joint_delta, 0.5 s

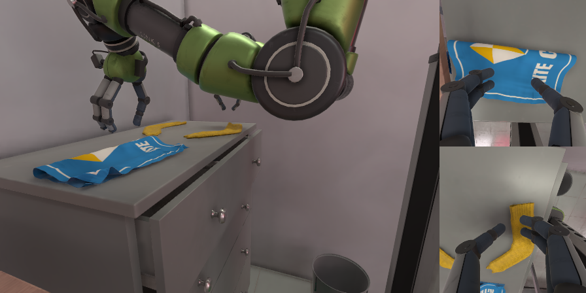R joints 14 2 120 22 -87 151, 499 -284 265, 0 0 -100, -94 -35 0, 24, tips 0 -21 145, 12 20 147, -12 20 147. L joints 9 4 117 42 -107 99, 509 214 266, 21 3 -98, 8 -100 -2, 62, tips 0 40 145, 12 -39 146, -12 -38 147. Torso joints 741. Base. Camera 90 542 328, 47 -85 -24, -88 -48 -2

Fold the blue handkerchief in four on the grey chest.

R499501500499500501499t500500500i500499500m500500500 L506517426507483503501t500500500i500500500m500500500 B500500500
